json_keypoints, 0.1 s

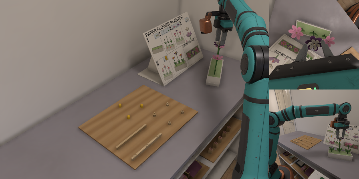R 727 -389 217, 0 1 -100, -96 28 0, 45. Camera -219 568 819, 73 -36 -58, -45 -89 -1
{"arm": {"points": [726.8, -389.4, 337.5, 757.8, -397.7, 217.4, 695.3, -379.8, 217.6]}}

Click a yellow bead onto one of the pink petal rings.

{"arm": {"points": [720.2, -358.9, 354.9, 751.7, -368.7, 235.0, 689.8, -348.6, 234.8]}}
